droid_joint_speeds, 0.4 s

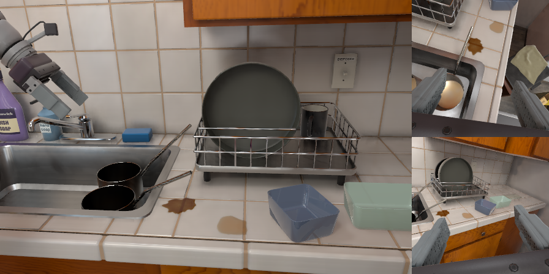R joints 5 26 50 131 -60 -100 136, 332 -20 294, 58 81 -7, 77 -53 35, 94. L joints 83 1 32 131 84 40 25, 234 424 271, 66 5 -75, 11 -99 3, 94. Torso joints 912. Camera 613 -252 472, -12 92 -37, 99 12 -3

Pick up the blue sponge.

[0.00, 0.01, 0.00, -0.01, 0.00, 0.00, 0.00, 0.00, 0.09, 0.26, -0.15, -0.29, -0.13, 0.00, 0.24, 0.00, 0.000]
